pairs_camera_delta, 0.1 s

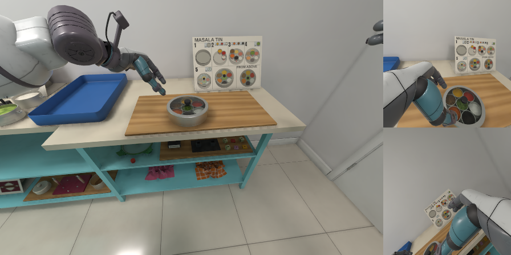R 330 -144 216, -79 -10 61, 54 -58 61, 119, tips 21 -14 152, 30 130 154, 6 130 155. L -110 -156 501, 60 55 58, 13 65 -75, 45, tips 22 -13 153, 22 -103 155, 9 -55 93. Camera 1245, 0 -76 -65

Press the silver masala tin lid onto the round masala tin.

done
